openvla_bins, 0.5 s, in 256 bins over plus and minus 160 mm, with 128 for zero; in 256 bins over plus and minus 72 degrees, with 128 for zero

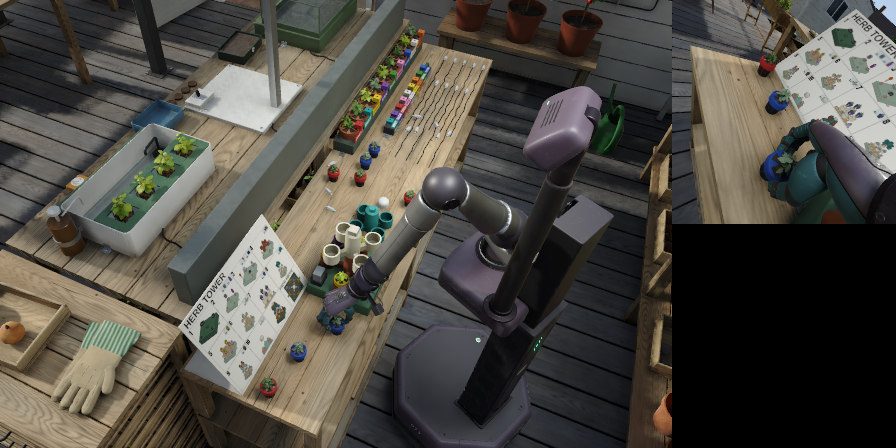R 2 294 1617, -2 66 75, -96 19 -20, 41, tips 15 17 124, 24 73 125, 6 73 125, -10 40 63, -21 39 56. Base. Camera 1461, 3 -66 -75

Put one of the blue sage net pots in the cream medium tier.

137 83 95 128 122 121 67 128 128 128 128 128 128 128 128 128 128 128 126 128 127 127 128 128 128
